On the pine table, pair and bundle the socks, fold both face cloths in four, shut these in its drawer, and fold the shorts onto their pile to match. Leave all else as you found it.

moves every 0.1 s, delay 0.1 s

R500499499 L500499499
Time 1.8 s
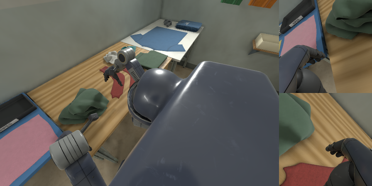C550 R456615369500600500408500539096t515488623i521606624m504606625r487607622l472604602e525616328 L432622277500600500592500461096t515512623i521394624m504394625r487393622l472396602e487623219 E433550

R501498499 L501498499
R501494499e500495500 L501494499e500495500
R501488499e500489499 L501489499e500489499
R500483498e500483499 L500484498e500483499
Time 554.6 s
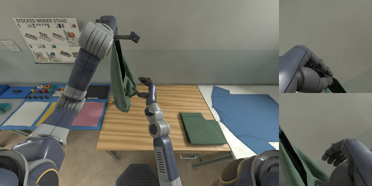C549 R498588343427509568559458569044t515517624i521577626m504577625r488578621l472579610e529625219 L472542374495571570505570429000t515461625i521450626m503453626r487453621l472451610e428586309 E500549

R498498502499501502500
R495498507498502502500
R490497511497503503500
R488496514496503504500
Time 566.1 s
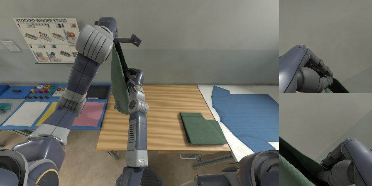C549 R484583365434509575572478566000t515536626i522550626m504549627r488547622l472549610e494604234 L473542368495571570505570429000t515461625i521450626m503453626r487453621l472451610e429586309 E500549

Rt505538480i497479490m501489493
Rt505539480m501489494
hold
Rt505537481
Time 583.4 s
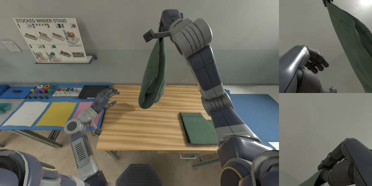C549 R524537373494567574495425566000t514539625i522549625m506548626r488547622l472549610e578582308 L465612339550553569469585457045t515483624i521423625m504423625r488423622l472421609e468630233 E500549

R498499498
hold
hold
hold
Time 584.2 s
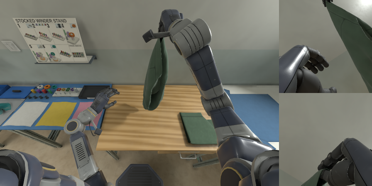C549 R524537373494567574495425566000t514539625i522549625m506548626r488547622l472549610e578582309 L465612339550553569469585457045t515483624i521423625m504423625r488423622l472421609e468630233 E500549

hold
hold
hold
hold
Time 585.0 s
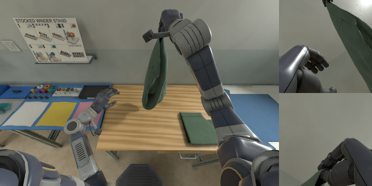C549 R524537373494567574495425566000t514539625i522549625m506548626r488547622l472549610e578582309 L465612339550553569469585457045t515483624i521423625m504423625r488423622l472421609e468630233 E500549

hold
hold
hold
hold
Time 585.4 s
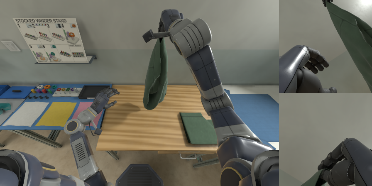C549 R524537373494567574495425566000t514539625i522549625m506548626r488547622l472549610e578582309 L465612339550553569469585457045t515483624i521423625m504423625r488423622l472421609e468630233 E500549

hold
hold
hold
hold
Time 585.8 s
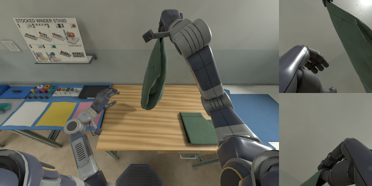C549 R524537373494567574495425566000t514539625i522549625m506548626r488547622l472549610e578582309 L465612339550553569469585457045t515483624i521423625m504423625r488423622l472421609e468630233 E500549

hold
hold
hold
hold
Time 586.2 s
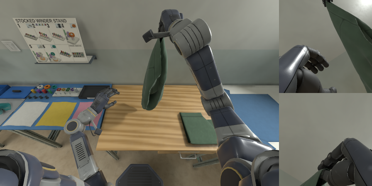C549 R524537373494567574495425566000t514539625i522549625m506548626r488547622l472549610e578582309 L465612339550553569469585457045t515483624i521423625m504423625r488423622l472421609e468630233 E500549

hold
hold
hold
hold
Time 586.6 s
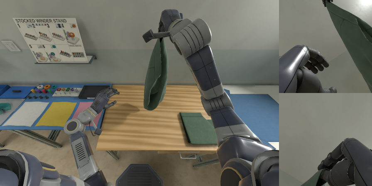C549 R524537373494567574495425566000t514539625i522549625m506548626r488547622l472549610e578582309 L465612339550553569469585457045t515483624i521423625m504423625r488423622l472421609e468630233 E500549

hold
hold
hold
hold
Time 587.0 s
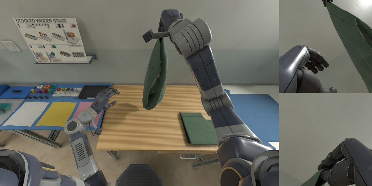C549 R524537373494567574495425566000t514539625i522549625m506548626r488547622l472549610e578582309 L465612339550553569469585457045t515483624i521423625m504423625r488423622l472421609e468630233 E500549

hold
hold
hold
hold
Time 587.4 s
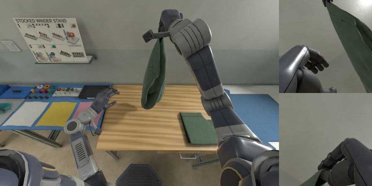C549 R524537373494567574495425566000t514539625i522549625m506548626r488547622l472549610e578582309 L465612339550553569469585457045t515483624i521423625m504423625r488423622l472421609e468630233 E500549

hold
hold
hold
hold
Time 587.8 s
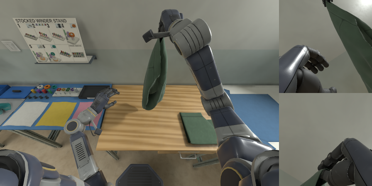C549 R524537373494567574495425566000t514539625i522549625m506548626r488547622l472549610e578582309 L465612339550553569469585457045t515483624i521423625m504423625r488423622l472421609e468630233 E500549

hold
hold
hold
hold
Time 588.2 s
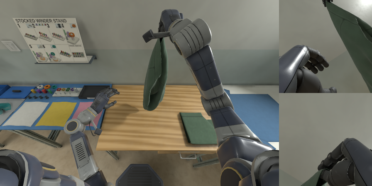C549 R524537373494567574495425566000t514539625i522549625m506548626r488547622l472549610e578582309 L465612339550553569469585457045t515483624i521423625m504423625r488423622l472421609e468630233 E500549

hold
hold
hold
hold
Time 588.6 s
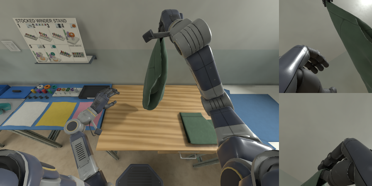C549 R524537373494567574495425566000t514539625i522549625m506548626r488547622l472549610e578582309 L465612339550553569469585457045t515483624i521423625m504423625r488423622l472421609e468630233 E500549

hold
hold
hold
hold
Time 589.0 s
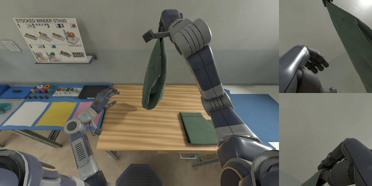C549 R524537373494567574495425566000t514539625i522549625m506548626r488547622l472549610e578582309 L465612339550553569469585457045t515483624i521423625m504423625r488423622l472421609e468630233 E500549

hold
hold
hold
hold
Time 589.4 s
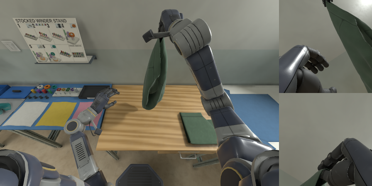C549 R524537373494567574495425566000t514539625i522549625m506548626r488547622l472549610e578582309 L465612339550553569469585457045t515483624i521423625m504423625r488423622l472421609e468630233 E500549

hold
hold
hold
hold
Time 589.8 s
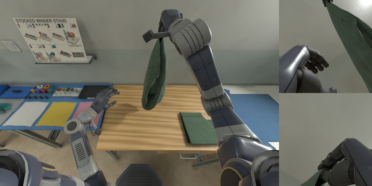C549 R524537373494567574495425566000t514539625i522549625m506548626r488547622l472549610e578582309 L465612339550553569469585457045t515483624i521423625m504423625r488423622l472421609e468630233 E500549

hold
R499497499 L499501502499498499500
R498494500 L498502507498496497500
R496491500 L497503514496494495500
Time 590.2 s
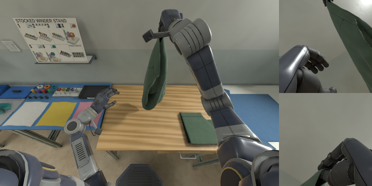C549 R523537373494567574495425566000t514539625i522549625m506548626r488547622l472549610e578582309 L465612340549553569470585456045t515483624i521423625m504423625r488423622l472421609e468630233 E500549

R495488501 L497504519494492494500
R494487502e497486505 L496506522494490494500
R494486502 L496507523495488493500
R494485502 L496506523496487493500
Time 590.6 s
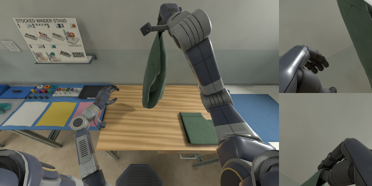C549 R522533375494567574494426567000t514539625i522549625m506548626r488547622l472549610e577578311 L464614348546555570483583446045t515483624i521423625m504423625r488423622l472421609e464631233 E500549

R494484502 L497506523497488493500
R494484502 L498504522498487493500
R493484502 L497502520500487493500
R493483502 L498500518502487493500
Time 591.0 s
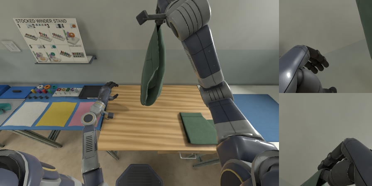C549 R519527376494567574495426567000t514539625i522549625m506548626r488547622l472549610e574572313 L462617360538554575503580441045t515483624i521423625m504423625r488423622l472421609e459632234 E500549

R493482502 L500498515504487494500
R493483502 L501495512506488494500
R494483502 L501493509507489493500
R493484502 L502491506509490494500e469501510
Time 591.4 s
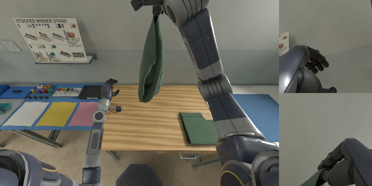C549 R516520378494567574494426567000t514539625i522549625m506549626r488547622l472549610e570565315 L462616368528546584522582447045t515483624i521423625m504423625r488423622l472421609e451633236 E500549

R493484502 L503488502512492495500e471500511
R494485502 L505485498513494494500e475499511
R495485502 L506485495512495494500
R495486501 L507484493513496495500
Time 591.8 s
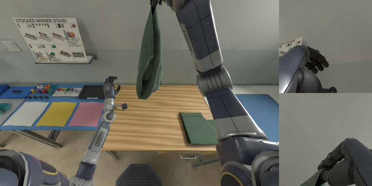C549 R513512380494567574495426567000t514539625i522549625m506549626r488547622l472549610e565558316 L463610370520527594537587467045t515483624i521423625m504423625r488423622l472421609e438633241 E500549

R495487500 L508483492514497495500
R496488501 L508484489514499495500
R496488502 L508485487513500495500
R495488501e495489500 L509485486513500495500
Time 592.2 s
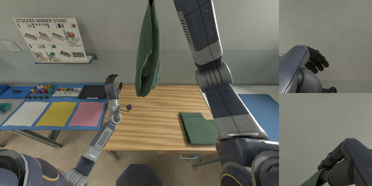C549 R511507382494567574495426567000t514539625i522549625m506549626r488547622l472549610e563554316 L466603367518508598544589484045t515483624i521423625m504423625r488423622l472421609e434632244 E500549

R496488500e495488500 L510485484514501495500
R497489500e494490500 L509486482514502496500
R496489500e496491499 L509487481514503496500
R496490501 L509488481513504496500
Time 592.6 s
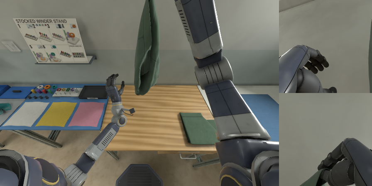C549 R509503383494567574495426567000t514539625i522549625m506549626r488547622l472549610e561550316 L471596361520486597550587502045t515483624i521423625m504423625r488423622l472421609e432631248 E500549

R496490501 L509489480513504496500e494497511
R497491500 L509490480513504496500
R498491500 L507491481512504496500
R498493499 L506493484509503497500
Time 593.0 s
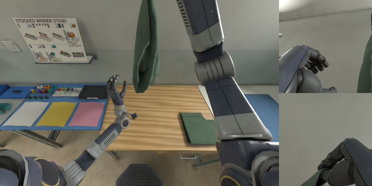C549 R507499384494567574494426567000t514539625i522549625m506549626r488547622l472549610e559546316 L475590352524466591556581516045t515483624i521423625m504423625r488423622l472421609e430631251 E500549

R498495498 L504495488506502498500
hold
L501499497501501500500
hold
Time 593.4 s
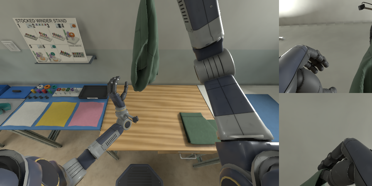C549 R506497384494567574495426567000t514539625i522549625m506549626r488547622l472549610e557544316 L477588348525456586559578522045t515483624i521423625m504423625r488423622l472421609e430630253 E500549

hold
hold
R501498498
hold
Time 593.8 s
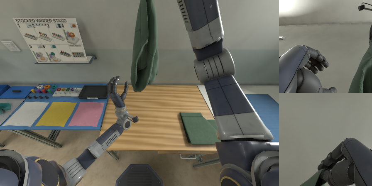C549 R506497385494567574495425566000t514539625i522549625m506549626r488547622l472549610e557545316 L477588348526456586559578522045t515483624i521423625m504423625r488423622l472421609e429630253 E500549

hold
hold
hold
hold
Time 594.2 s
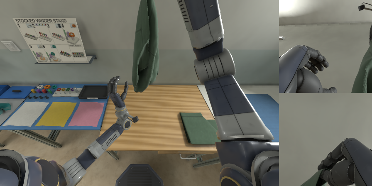C549 R506497385494567574495425566000t514539625i522549625m506549626r488547622l472549610e557544316 L477588348526456586559578522045t515483624i521423625m504423625r488423622l472421609e429630253 E500549

hold
hold
hold
hold
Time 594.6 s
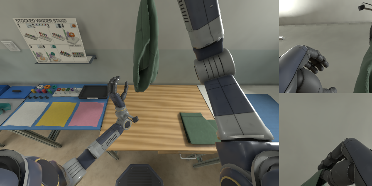C549 R506497385494567574495425566000t514539625i522549625m506549626r488547622l472549610e557544316 L477588348526456586559578522045t515483624i521423625m504423625r488423622l472421609e429630253 E500549

hold
hold
hold
hold
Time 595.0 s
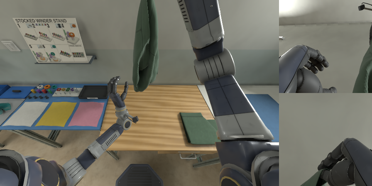C549 R506497385494567574495425566000t514539625i522549625m506549626r488547622l472549610e557544316 L477588348526456586559578522045t515483624i521423625m504423625r488423622l472421609e429630253 E500549

hold
hold
hold
hold
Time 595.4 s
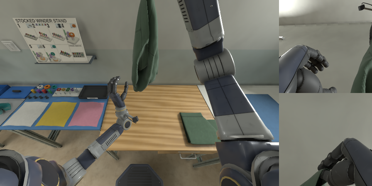C549 R506497385494567574495425566000t514539625i522549625m506549626r488547622l472549610e557544316 L477588348526456586559578522045t515483624i521423625m504423625r488423622l472421609e429630253 E500549

hold
hold
hold
hold
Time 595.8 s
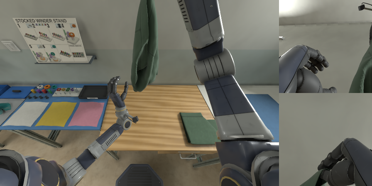C549 R506497385494567574495425566000t514539625i522549625m506549626r488547622l472549610e557544316 L477588348526456586559578522045t515483624i521423625m504423625r488423622l472421609e429630253 E500549

hold
hold
hold
hold
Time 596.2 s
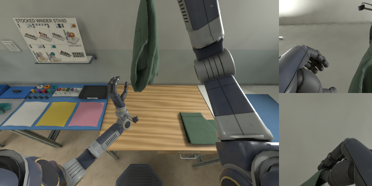C549 R506497385494567574495425566000t514539625i522549625m506549626r488547622l472549610e557544316 L477588348526456586559578522045t515483624i521423625m504423625r488423622l472421609e429630253 E500549

hold
hold
hold
L505502499501498501500t500505500i500495500m500495500r500495500l501495500
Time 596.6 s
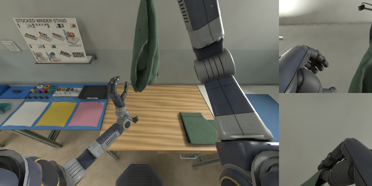C549 R506497385494567574495425566000t514539625i522549625m506549626r488547622l472549610e557544316 L477588348526456586559578522045t515483624i521423625m504423625r488423622l472421609e429630253 E500549

L512504498503495503500
L520505498505492505500l500496500
L527505499506489506500i500499500
L530504499507488506500
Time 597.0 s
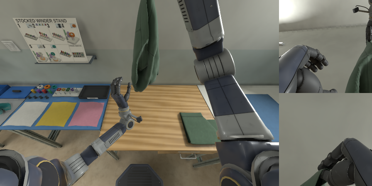C549 R506497385494567574495425566000t514539625i522549625m506549626r488547622l472549610e557544316 L482589348522453586554579529054t515487624i521418625m504419625r488418622l473416609e431630259 E500549

L529503499508487506500
L527502499507487507500
L525500500506488507500e519488530
L523496505506488507500
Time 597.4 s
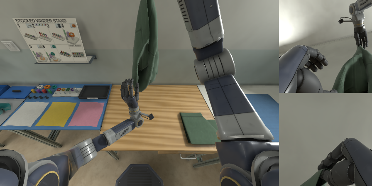C549 R506497385494567574495426566000t514539625i522549625m506549626r488547622l472549610e557544315 L494591348510445583539579547055t515488624i521418625m504418625r488418622l472416609e439626273 E500549

L522493512506488507500
L520490518505489506500
L517489521504490506500
L512490517503492505500
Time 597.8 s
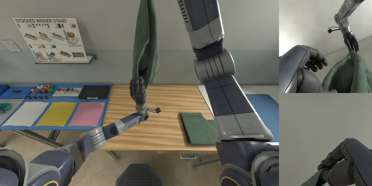C549 R506497384494567574495425566000t514539625i522549625m506549626r488547622l472549610e557544316 L504588353501438579521577560055t515488624i521418625m504418625r488418622l472416609e449619286 E500549

L507492511502495503500
L502496504
hold
L499499498500500500500
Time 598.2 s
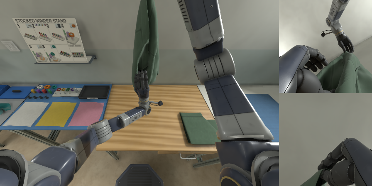C549 R506497384494567574495425566000t514539625i522549625m506549626r488547622l472549610e557544315 L507585359497436576512576564055t515488624i521418625m504418625r488418622l472416609e454614291 E500549

hold
hold
hold
hold
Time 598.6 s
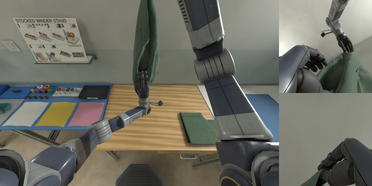C549 R506497384494567574495425566000t514539625i522549625m506549626r488547622l472549610e557544316 L507585359497436576512576564055t515488624i521418625m504418625r488418622l472416609e455614291 E500549

hold
hold
hold
hold
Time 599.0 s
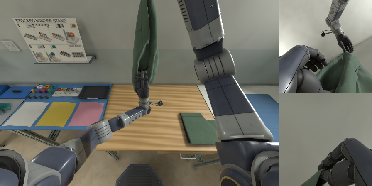C549 R506497384494567574495425566000t514539625i522549625m506549626r488547622l472549610e557544315 L507585359497436576512576564055t515488624i521418625m504418625r488418622l472416609e455614291 E500549

hold
hold
hold
hold
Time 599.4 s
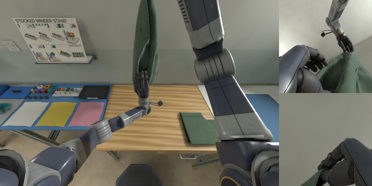C549 R506497384494567574495425566000t514539625i522549625m506549626r488547622l472549610e557544315 L507585359497436576512576564055t515488624i521418625m504418625r488418622l472416609e454614291 E500549

hold
hold
hold
hold
